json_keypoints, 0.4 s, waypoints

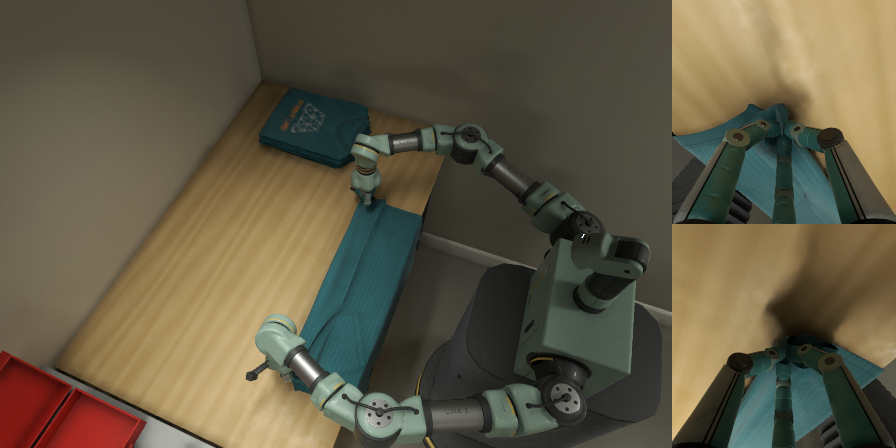R 627 -291 52, 0 0 -100, -100 2 0, 2, tips 0 -6 147, 6 7 146, -11 6 146. L 635 295 51, 0 0 -100, 100 -1 0, 2, tips 0 7 146, 7 -7 146, -9 -5 143. Base. Camera 357 572 1297, 22 -50 -84, -93 -36 -3
{"right": {"points": [627.6, -290.7, 171.6, 638.5, -290.7, 51.5, 616.2, -290.3, 51.6], "thumb": [0.0, -6.0, 146.6], "index": [6.2, 6.8, 145.6], "middle": [-10.9, 5.6, 145.7]}, "left": {"points": [634.8, 295.2, 171.3, 646.2, 295.3, 51.3, 624.2, 295.5, 51.3], "thumb": [0.0, 7.3, 146.1], "index": [7.3, -6.9, 146.3], "middle": [-8.5, -4.6, 143.1]}, "base": [0.0, 0.0, 0.000]}

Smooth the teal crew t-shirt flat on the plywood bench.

{"right": {"points": [626.8, -291.0, 171.4, 655.7, -291.6, 51.6, 599.9, -290.6, 51.1], "thumb": [0.0, 22.5, 125.0], "index": [-24.7, -14.5, 114.8], "middle": [23.3, -13.2, 116.1]}, "left": {"points": [633.9, 295.2, 171.5, 661.1, 295.4, 51.8, 609.3, 295.9, 51.2], "thumb": [0.0, -21.5, 125.9], "index": [-25.7, 14.8, 115.1], "middle": [18.7, 10.7, 119.4]}, "base": [0.3, 0.1, 0.000]}
